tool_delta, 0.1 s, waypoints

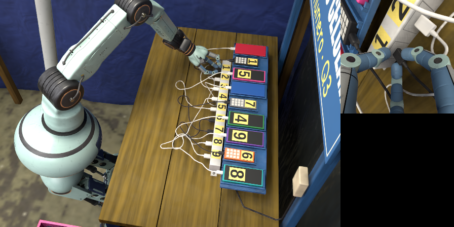R 197 1196 1209, 78 61 -10, -61 79 7, 18, tips 0 -19 146, 14 7 146, -14 7 146. Base. Camera 1232, -1 78 62, 100 1 0

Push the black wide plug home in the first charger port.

R500503500498500501485t500506498i491496496m509496496 B500501500
